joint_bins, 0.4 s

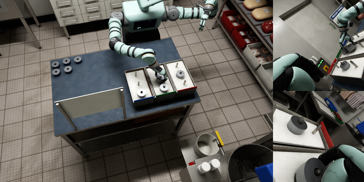R joints 113 39 -60 59 113 -82 25, 709 -19 960, 0 3 -100, 71 71 2, 47, tips 12 9 105, 18 69 105, 3 68 105. L joints 44 90 35 115 131 -95 44, 471 311 1117, 38 -22 -90, -78 45 -44, 24, tips 12 -21 105, 18 -57 105, 4 -57 105. Torso joints 94. Base. Camera 1411 -333 2075, -49 10 -87, 20 98 0

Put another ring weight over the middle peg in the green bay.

127 130 121 132 128 137 126 102 128 128 128 128 128 128 128 128 128 128 128 128 128 128 128 128 75 128 128 128 128 128 128 128 128 128 128 128 128 128
